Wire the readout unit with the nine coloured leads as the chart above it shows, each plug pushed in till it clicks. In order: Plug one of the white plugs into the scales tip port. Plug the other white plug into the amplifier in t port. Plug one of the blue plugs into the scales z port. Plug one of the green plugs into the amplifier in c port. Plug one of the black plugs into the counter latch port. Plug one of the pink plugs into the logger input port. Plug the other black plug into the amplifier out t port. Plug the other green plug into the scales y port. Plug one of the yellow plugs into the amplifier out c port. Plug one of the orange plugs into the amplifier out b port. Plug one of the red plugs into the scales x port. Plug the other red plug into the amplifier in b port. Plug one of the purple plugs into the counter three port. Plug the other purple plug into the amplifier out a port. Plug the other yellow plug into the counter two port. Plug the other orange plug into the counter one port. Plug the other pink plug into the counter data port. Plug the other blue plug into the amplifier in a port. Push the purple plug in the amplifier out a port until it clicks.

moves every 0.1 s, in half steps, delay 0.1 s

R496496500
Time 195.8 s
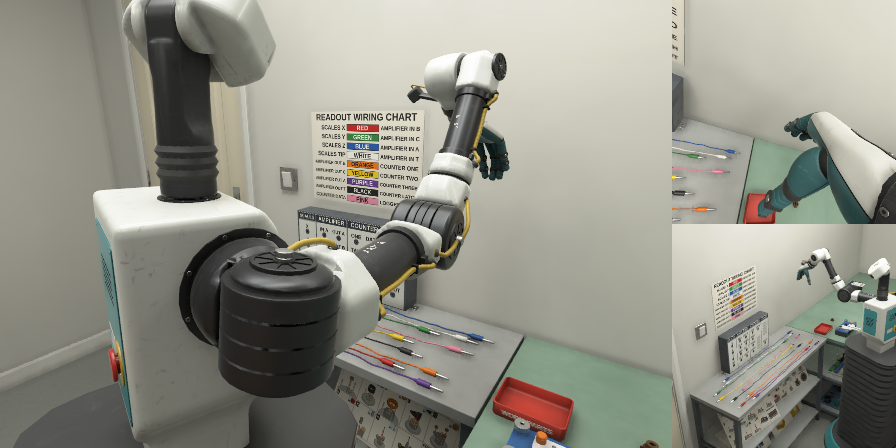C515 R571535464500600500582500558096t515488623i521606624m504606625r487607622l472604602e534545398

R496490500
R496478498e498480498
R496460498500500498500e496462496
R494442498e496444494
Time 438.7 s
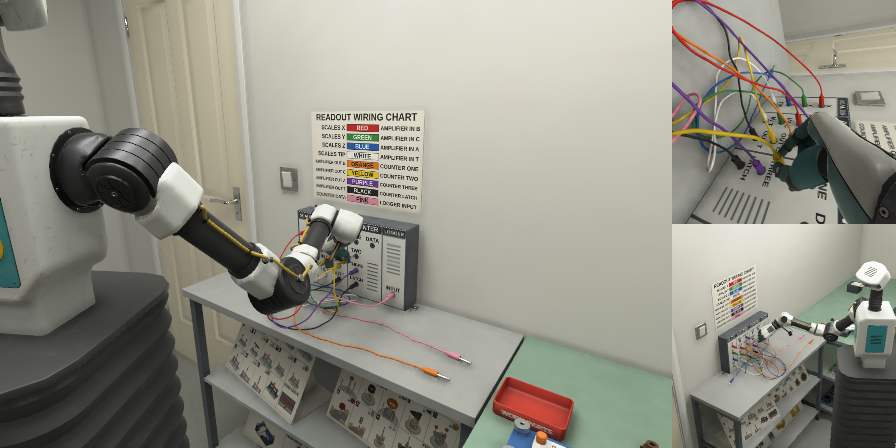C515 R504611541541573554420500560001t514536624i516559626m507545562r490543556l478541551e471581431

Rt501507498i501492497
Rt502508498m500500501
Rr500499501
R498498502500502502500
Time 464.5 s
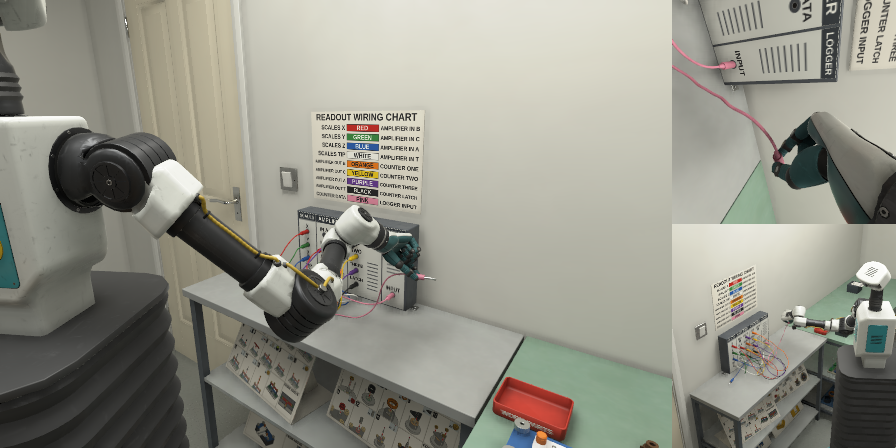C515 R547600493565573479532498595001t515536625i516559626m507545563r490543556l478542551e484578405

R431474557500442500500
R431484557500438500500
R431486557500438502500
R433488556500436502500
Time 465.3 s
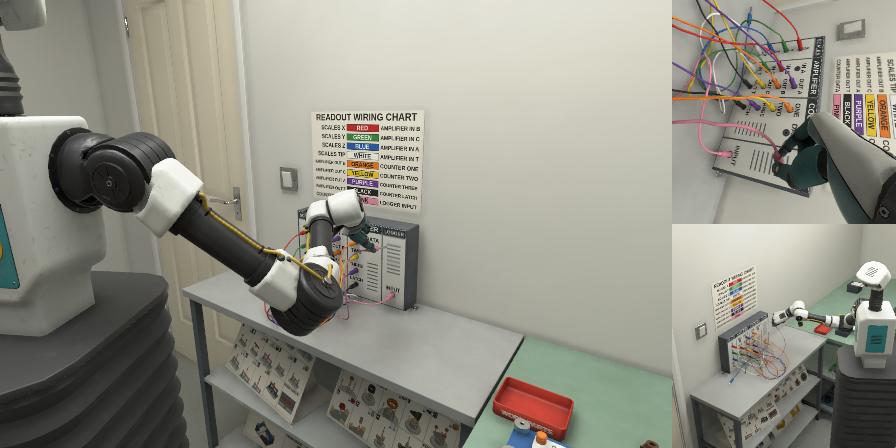C515 R520592518560573533452500588001t515536625i516559626m507545563r490543556l478542551e486575407

R479524553500448500500
R499530546500460502500t501518493
R510526535500472502500
R509516519
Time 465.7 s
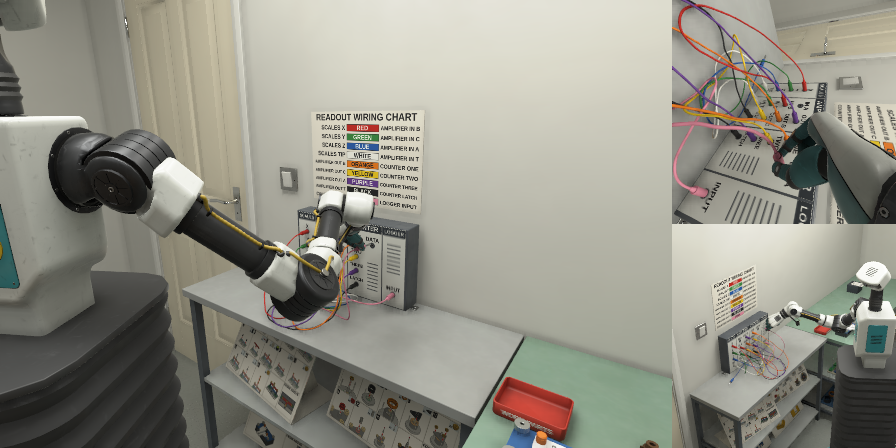C515 R515596529545573552424500565001t515536625i516559626m507545563r490543556l478542551e485575417

Rt501516495i503483494
R498496498t501510497i502488496
Rt501509498i502490497
Rt501510497
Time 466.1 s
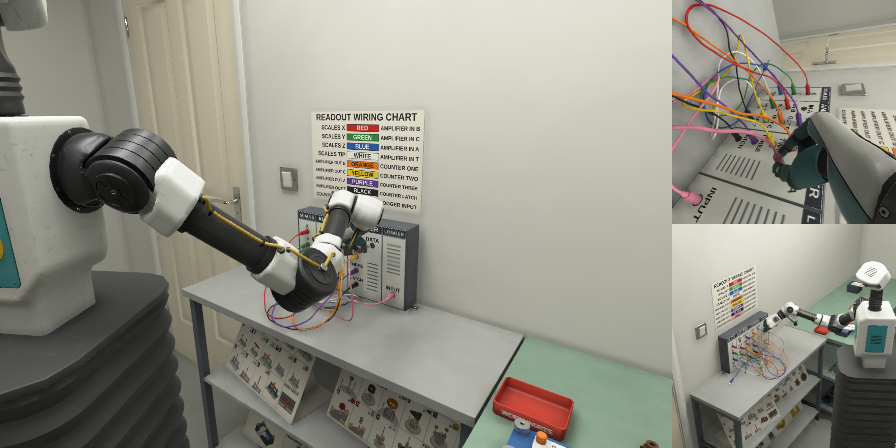C515 R516599532541573554421500561002t514536625i516559626m507545563r490543556l478542551e484574421

hold
Rm500500501r500500501
R496496500
hold
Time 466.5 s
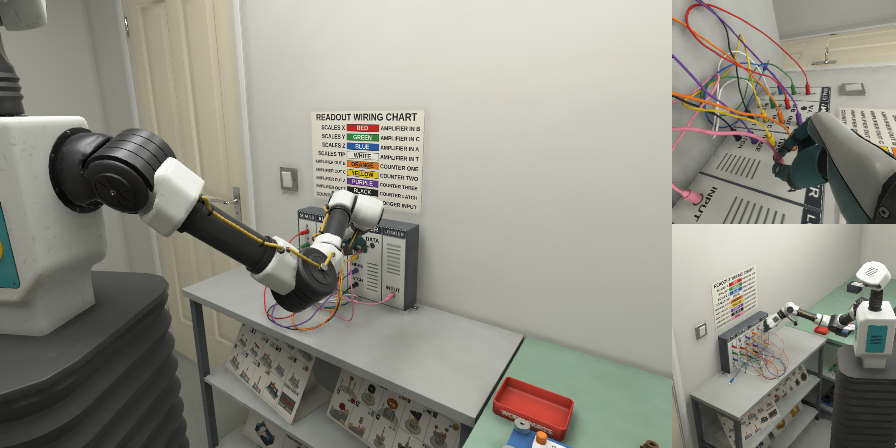C515 R516599532541573554421500561002t514535625i516559626m507545563r490543556l478542551e484574422

hold
hold
R502498502
R504500506502502500500
R507500510
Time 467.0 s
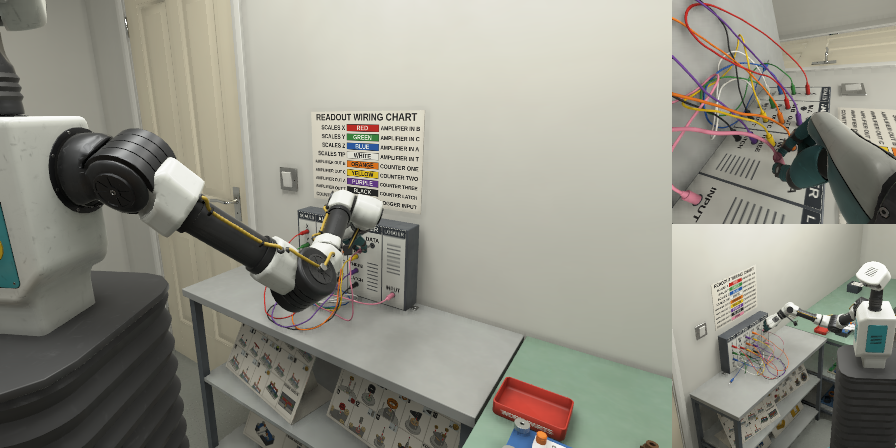C515 R516599532541573554421500561002t514535625i516559626m507545564r490543557l478542551e484574422

R507498510
R507496510
R505496508
hold
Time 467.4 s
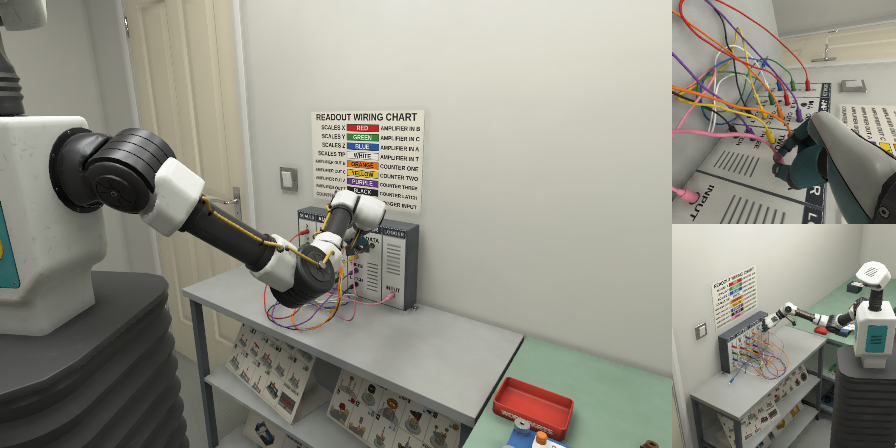C515 R518600534542573554421499562002t514535625i516559626m507545564r490543557l478542551e483573425

hold
hold
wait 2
R498496500500502500500t502514495i502486495
R500496504498502500500t502515495i502485495r500500499
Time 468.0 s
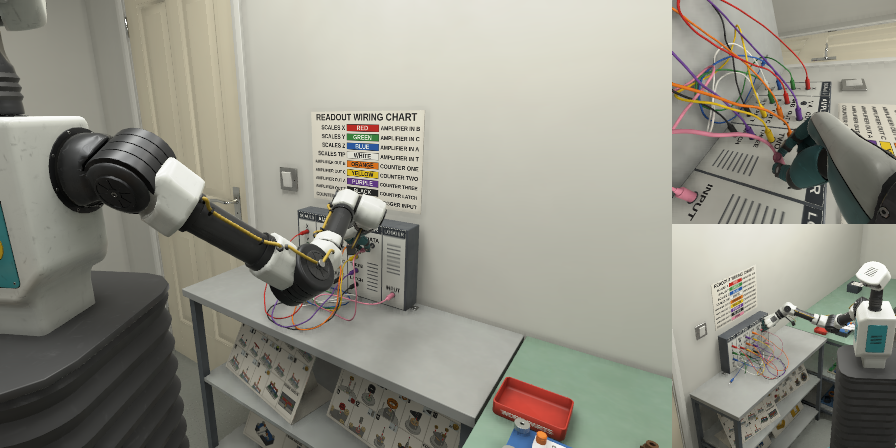C515 R519599535542573554421499562002t514535625i516559626m507545564r490543557l478542551e483573426

R502494506m500500499
R505494508
R507494510
R509494511t501518494i502483494
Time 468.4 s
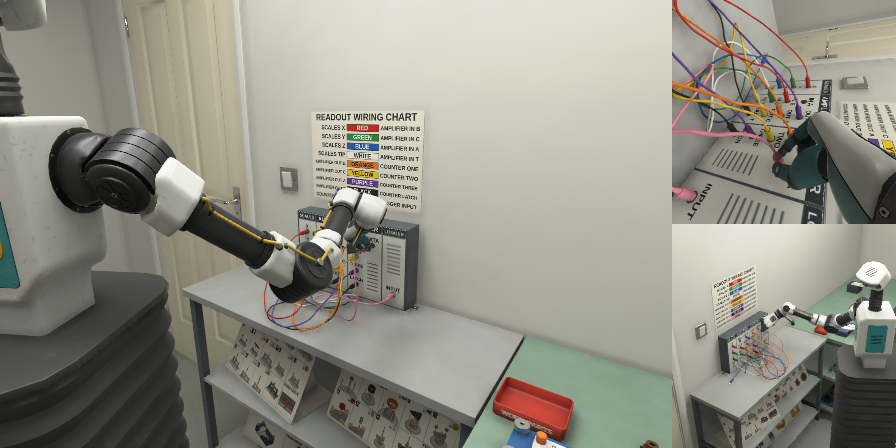C515 R519599536542574553422500562002t515536625i516559626m507545563r490543556l478542551e482573428

R511496511t501521492i503480492
R509496511t502523491i504477490
R509494511t503526489i505475488
R511494513t503528487i505473487
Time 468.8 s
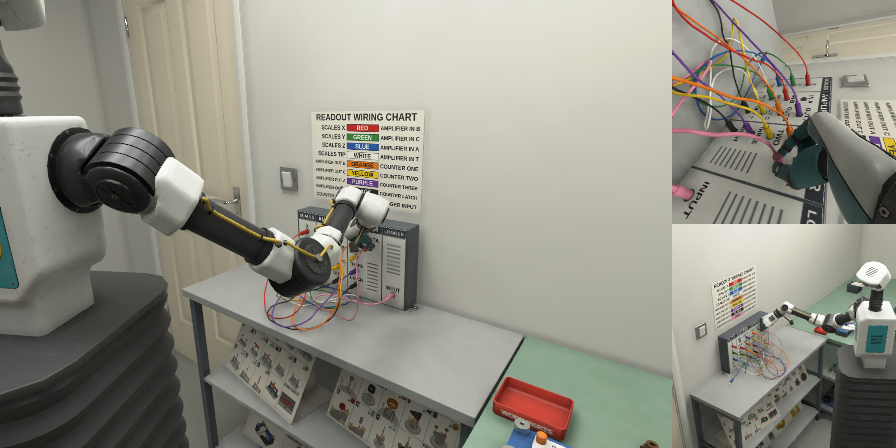C515 R521599538542574553422500562001t515536625i516558626m507545563r490543556l478542551e481571431

R515496519t502530487i505472487
R520496523
hold
R509496511
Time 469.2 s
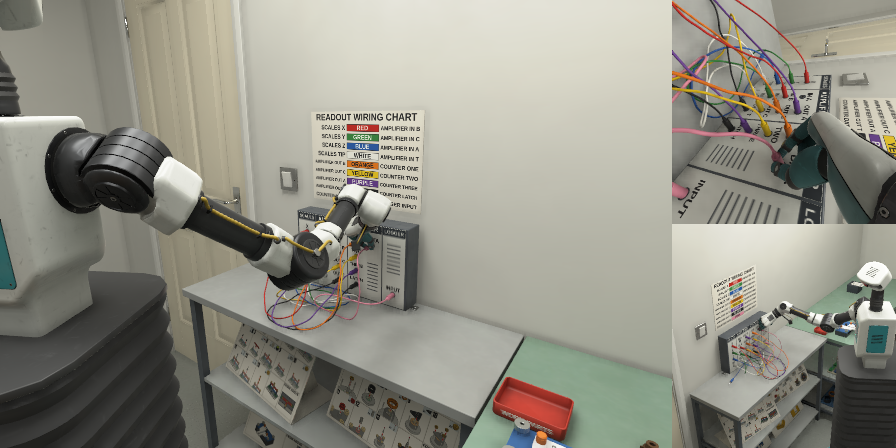C515 R522599540541574553421499562001t517536625i517558626m507545563r490543556l478542551e480569435

hold
hold
Rt501529487i504471486
R504498504
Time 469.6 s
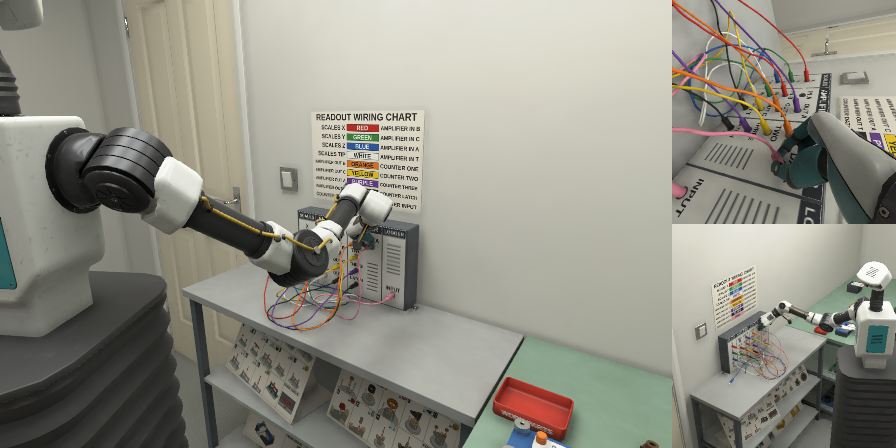C515 R523599540541574553421499562001t517536625i517558626m507545563r490543556l478542551e480569436

R498498496
R494496494
hold
R496496496t503526489i505474488
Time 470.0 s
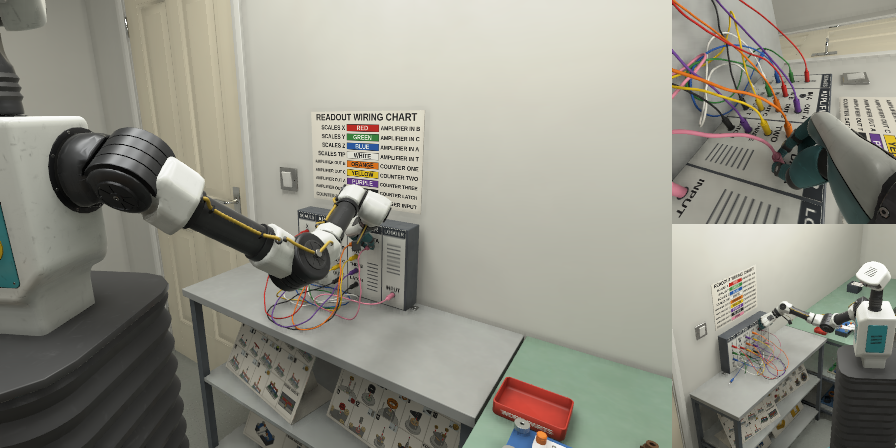C515 R522599540542574553422500562001t516536625i516558626m507545563r490543556l478542551e481570434

Rt502523491i503478490
Rt502521492i504480492
Rt501513496i501487496
R494498494t500504499i495495498
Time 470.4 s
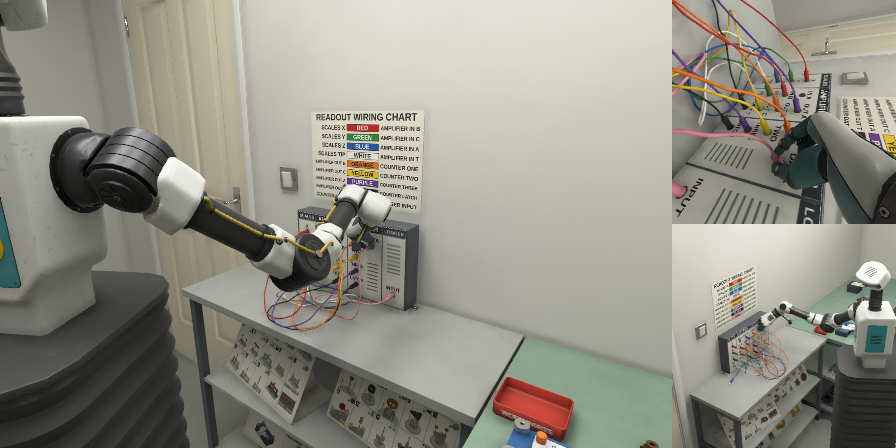C515 R523599540542573553422500562001t516536625i522558626m507545563r490543556l478542551e481570434

Rt499499500i495500499
R496494496t501497500i498502499
R496490496t501495499i499504499
R493484492t501493499i499507499m500498503r500498503l500498504
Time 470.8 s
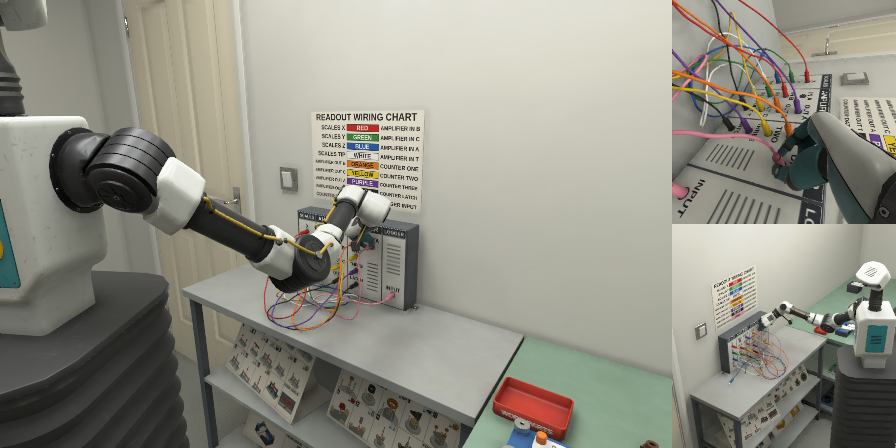C515 R522599540542573553422500562005t515533625i516560626m507545563r490543556l478542551e481571433

R489474487t500495500i499505500m500499503r500498506l500499503
R480462473m500499507r500499504l501498506
R467450462500502502500m500500504r500500502l500500503
R449442449498506506500t500501500i500499500r500500502l500500503
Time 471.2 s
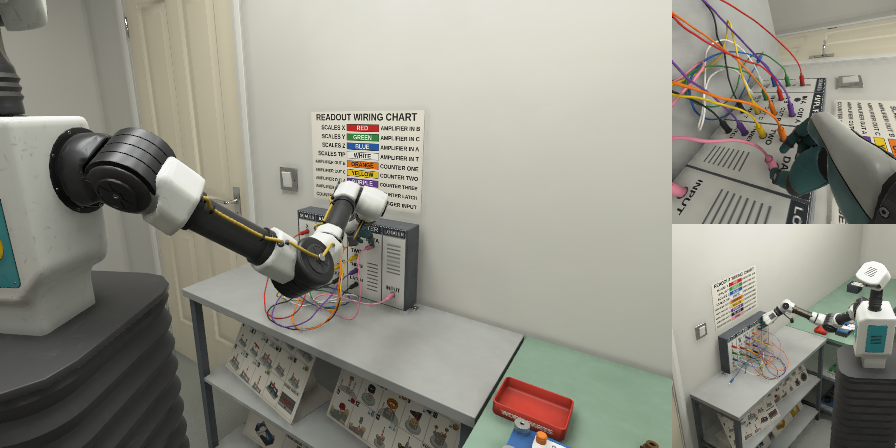C515 R520594536542573553422500562013t515527625i515566625m507544568r490541561l478540556e482571430

R430440444495510514500m500500502l500500502
R414448447490516525500r500500502
R407458456484524535500m500500502r500500502
R407470464483530541500m500500502r500500502l501500501
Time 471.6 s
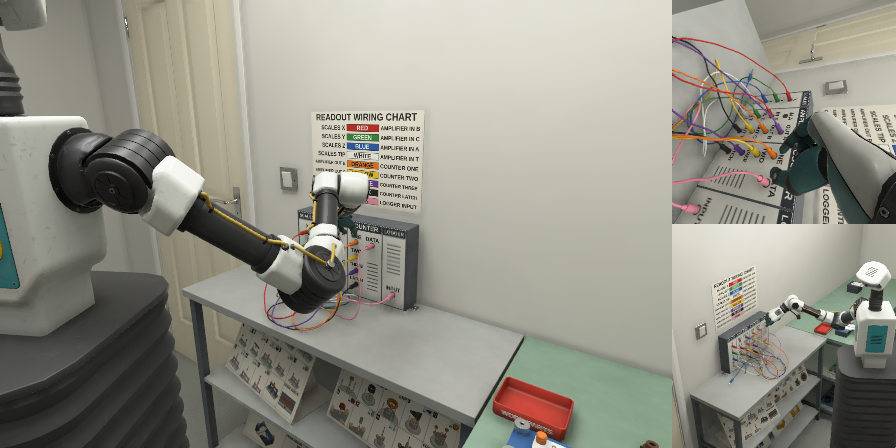C515 R505584526538580546428494569012t515528625i515566625m507543570r490541563l478540558e488571417

R418476471483530543500m500500502r500500502
R449486483488520529500m499500502
R478492493m499500502r500499501l500499501
Rm500500502r500499501
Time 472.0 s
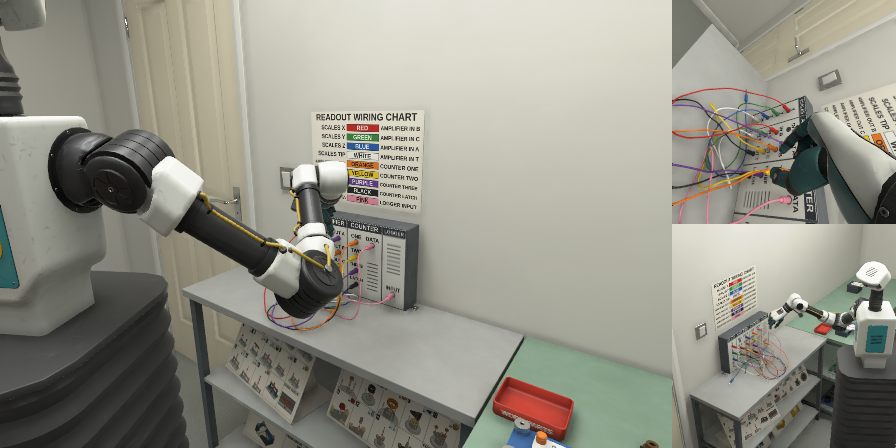C515 R492580520524592532443486581011t515528625i515566625m506543572r490541565l479540559e487573415

hold
hold
B502502499
B507507495
B515515489
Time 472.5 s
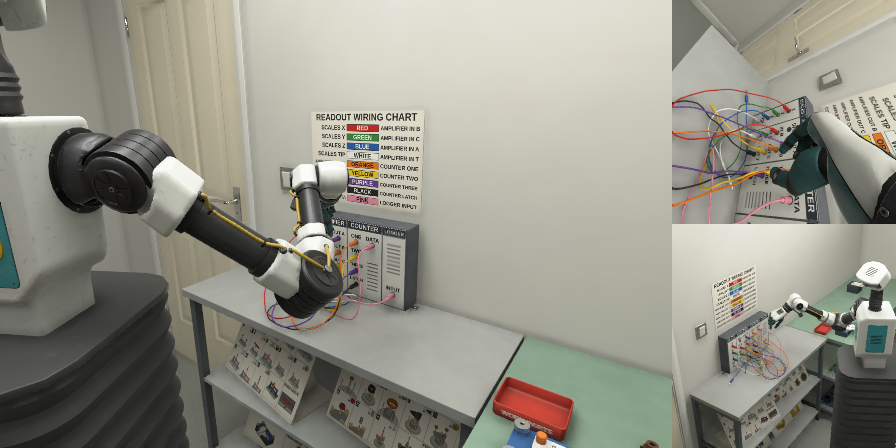C515 R492580520524592532443486581011t515528625i515566625m507543574r490540566l479539560e486573416

B523523483
R493498508 B530530478
B537537474
B542542470
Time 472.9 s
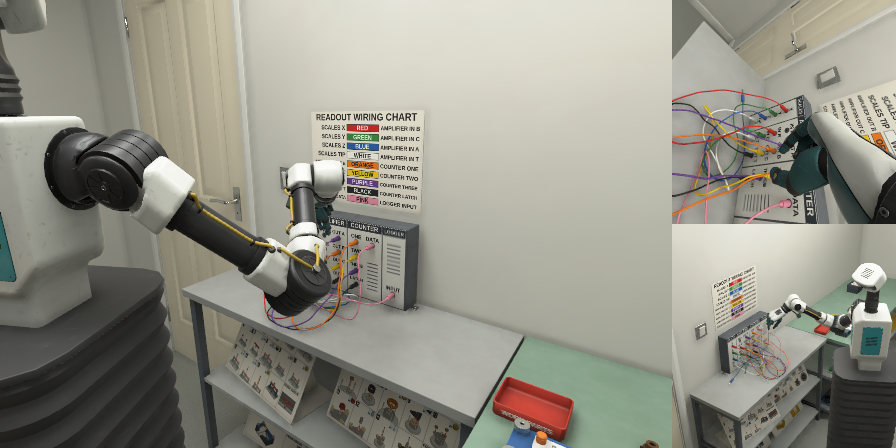C515 R490580524525592531447486584011t515528625i515566625m507543574r490540566l479539560e479574421

B547546467
B550547465
B552549464
B551549463
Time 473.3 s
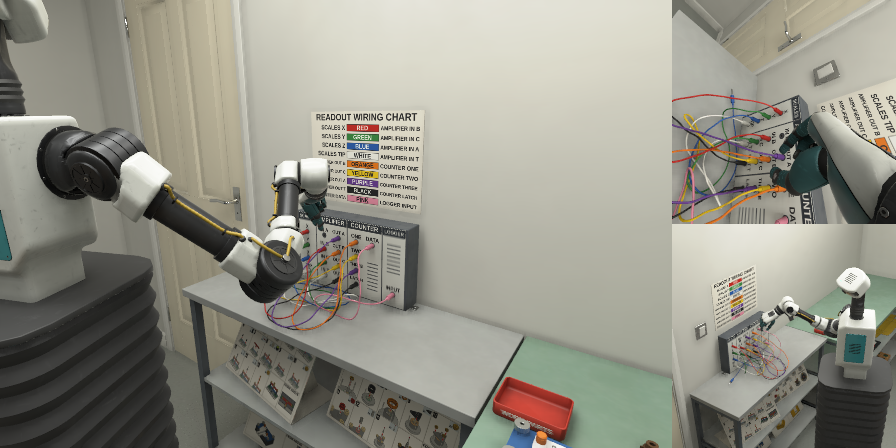C515 R485580535528592529455486588011t515528625i515566625m507543574r490540566l479539560e466573432

B549547465
B546544467
B542541470
B535535474
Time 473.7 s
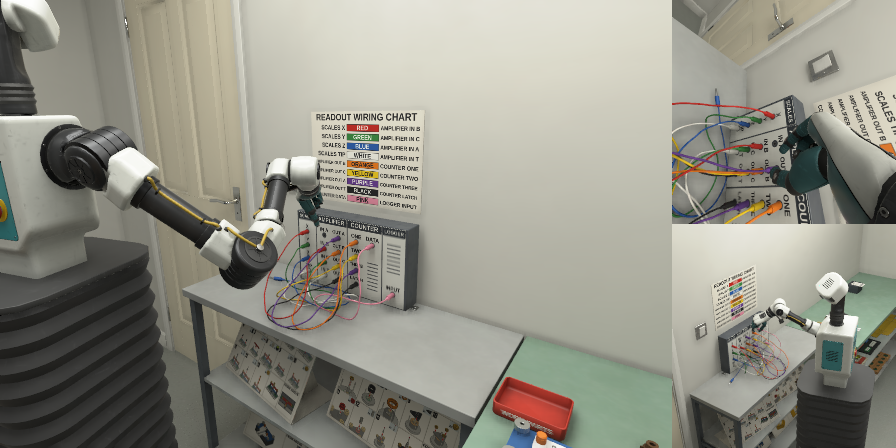C515 R482580547531592525464486592011t515528625i515566625m507543574r490540566l479539560e453573446

B529529479
B522522484
B514514490
hold
